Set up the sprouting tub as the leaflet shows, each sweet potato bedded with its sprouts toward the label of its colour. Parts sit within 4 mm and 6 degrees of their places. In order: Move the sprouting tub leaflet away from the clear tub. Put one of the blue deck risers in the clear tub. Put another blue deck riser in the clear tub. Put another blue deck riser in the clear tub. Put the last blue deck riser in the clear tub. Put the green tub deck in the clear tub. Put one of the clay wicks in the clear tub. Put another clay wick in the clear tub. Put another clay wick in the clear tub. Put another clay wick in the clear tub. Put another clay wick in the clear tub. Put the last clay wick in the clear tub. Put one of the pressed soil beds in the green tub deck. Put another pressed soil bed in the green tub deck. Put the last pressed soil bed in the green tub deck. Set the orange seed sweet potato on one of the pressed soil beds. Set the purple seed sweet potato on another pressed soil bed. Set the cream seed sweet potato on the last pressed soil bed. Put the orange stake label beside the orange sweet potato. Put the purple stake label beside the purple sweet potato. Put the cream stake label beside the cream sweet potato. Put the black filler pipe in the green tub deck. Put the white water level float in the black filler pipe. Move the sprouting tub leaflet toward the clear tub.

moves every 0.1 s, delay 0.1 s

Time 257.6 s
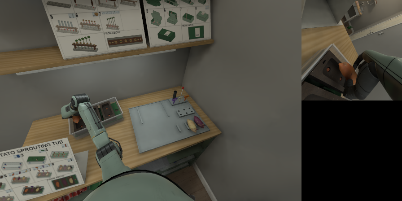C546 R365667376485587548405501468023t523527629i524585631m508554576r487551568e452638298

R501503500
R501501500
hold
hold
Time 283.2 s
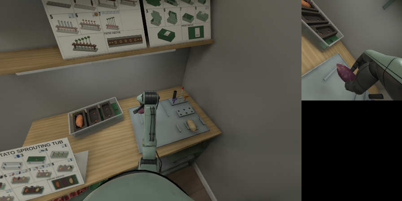C546 R487655384516598513449498586022t519528648i520585650m508554576r487551568e497656290

R470498501501486500500
R471498500500486501500
R471498500500486501500
R471498501500486500500
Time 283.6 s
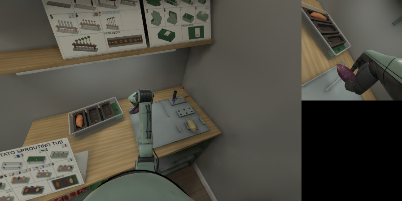C546 R474654384513598517432497573022t519528648i520585650m508554576r487551568e494655292

R471497501500486500500
R471498500500487501500
R471498501500487501500
R471498501500486501500
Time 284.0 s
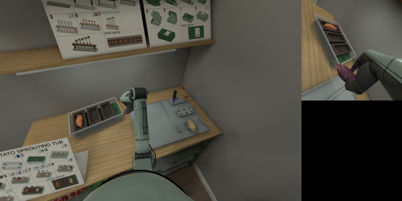C546 R461653385510598519418497557022t519528648i520585650m508554576r487551568e491652295

R471498501500486501500
R471497501500486501500
R471498500500486501500
R472498501500486500500
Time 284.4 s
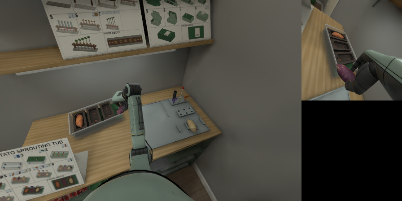C546 R447653385505598520407497538022t519528648i520585650m508554576r487551568e486649300

R471498501500486500500
R471498501501487501500
R471499500500487501500
R471498501500486501500
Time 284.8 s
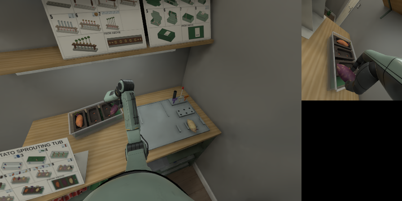C546 R434652386501598521402497517022t519528648i520585650m508554576r487551568e481645304

R471498501500486500500
R472499501500487500500
R471500501500486501500
R472500501500486501500
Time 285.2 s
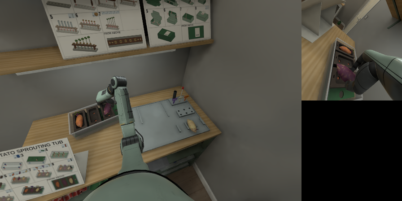C546 R421652386496598521400497496022t519528648i520585650m508554576r487551568e475639310

R471500501501487500500
R471501501501487500500
R471502501500486500500
R471503501500486500500
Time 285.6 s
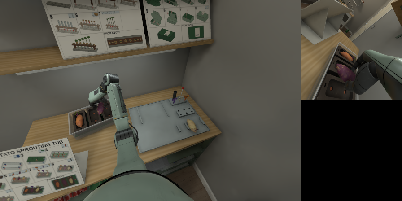C546 R408653386492598520403497475022t519528648i520585650m508554576r487551568e469631315

R472505501500487500500
R473510501501487500500
R475514501501488499500
R480516501501491499500
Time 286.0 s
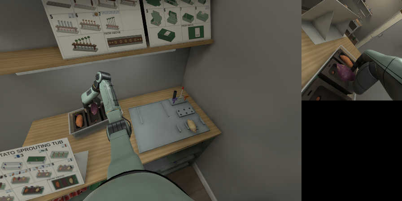C546 R395656387489598517411498455022t519528648i520585650m508554576r487551568e461621320

R486516500501494500500
R494514500
R499511500500499500500
R501507500
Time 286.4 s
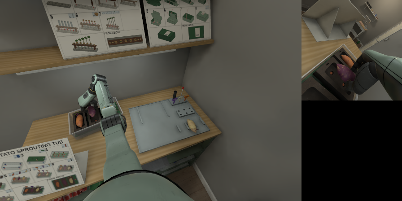C546 R388663387488598517416499446022t519528648i520585650m508554576r487551568e457615322

R500503500
hold
hold
hold
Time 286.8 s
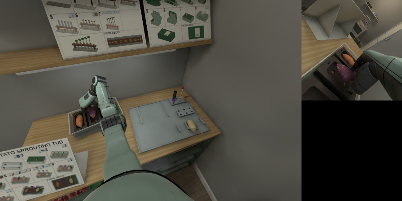C546 R388665387488598517416499446022t519528648i520585650m508554576r487551568e457614322

hold
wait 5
R500504499500500501500
R499509499500499501500
R500512499
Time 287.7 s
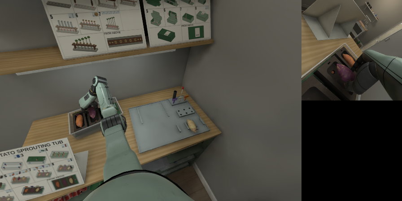C546 R388667387487598517416498445022t519528648i520585650m508554576r487551568e457615322

R500510500
R500510500
R500508500
R500504500
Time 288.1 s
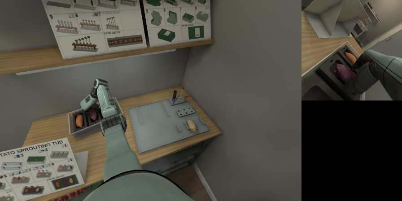C546 R388672387487598516417498445022t519528648i520585650m508554576r487551568e457615322

hold
hold
hold
R500500499t501517496i502483496
Rt501506499i501494499
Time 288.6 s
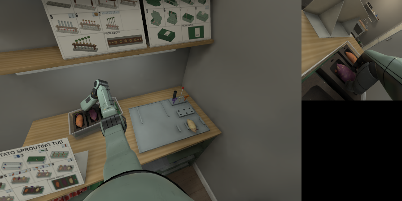C546 R388672387487598517417498445022t519528648i520585650m508554576r487551568e457615322

Rt500499500i500501500
hold
Rt500498500i500501500m500500501r500500501
Rt500494500i500505500m500499506r500498506
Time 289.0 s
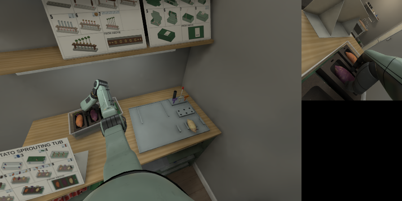C546 R388672387487598517417498445023t519528648i520586650m508554576r487551568e457615322

Rt500494500i500505500m500500507r500499506
Rm500500507r500499507
Rm500500507r500499506
Rm500499506r500499505
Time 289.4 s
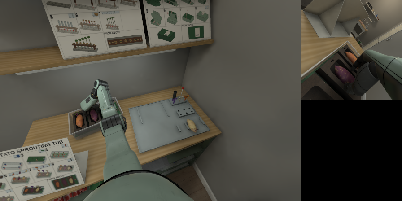C546 R388672387487598517417498445031t519522648i520591650m508553584r487550575e457615322

R500499500r500499503
R500494500
R498488500
R491487499
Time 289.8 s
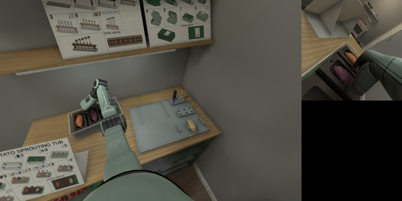C546 R388671387487598517417498445031t519521648i520591650m508552589r487548579e457615322

R483487499
R481489499
R484491499
R489494499
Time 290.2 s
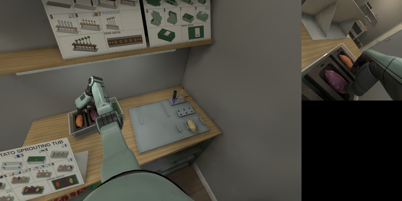C546 R381666386487598516417498445031t519521648i520591650m508552589r487548579e453610323

R493496500
R497497500
R498498500
hold
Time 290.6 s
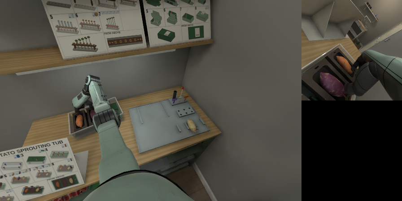C546 R378664386487598517417498445031t519521648i520591650m508552589r487548579e451607323

hold
hold
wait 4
R508500500500504500500t500499500i500501500
R516499499500508500500
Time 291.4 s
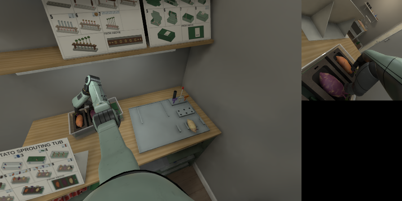C546 R378664386487598517416498445031t519521648i520591650m508552589r487548579e451607323

R522499498500511500500
R524499498500512500500
R527500497500514500500
R532500497500516500500
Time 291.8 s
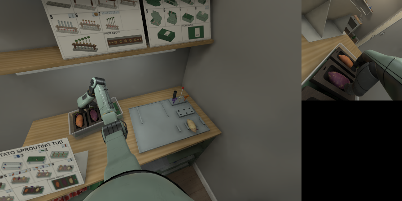C546 R388663385490598519408498461032t519521648i520592650m508552589r487548579e457622317

R535500496500518500500
R537500497499519500500
R537500497499519500500
R537500497500519499500
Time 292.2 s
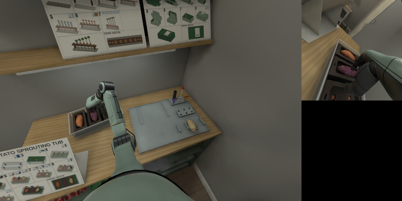C546 R404663384495598521401498488032t519521648i520592650m508552589r487548579e467637309

R537500497500519499500
R537499497500519499500
R537499497500518499500
R537500498500518500500
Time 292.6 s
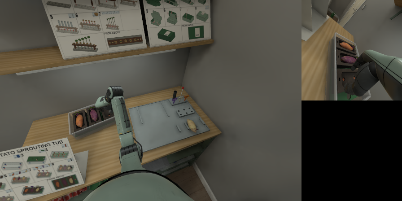C546 R421663383502598521401498517032t519521648i520592650m508552589r487548579e475646300

R537500498499519500500
R537499497499519499500
R537499497500519499500
R537500497500519499500
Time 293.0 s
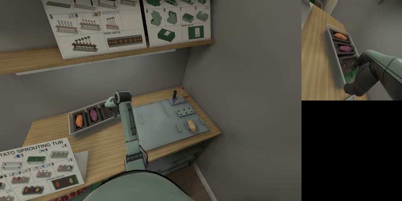C546 R438662382507598519411498545032t519521648i520592650m508552589r487548579e482653293

R537500498500519499500
R537499498500519499500
R537499498499518499500
R536499498499518499500
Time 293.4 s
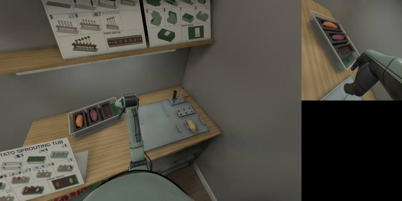C546 R455662381513598517427498569032t519521648i520592650m508552589r487548579e487657287

R537500498500519499500
R537500498500519499500
R537499498500519499500
R537499498500519499500
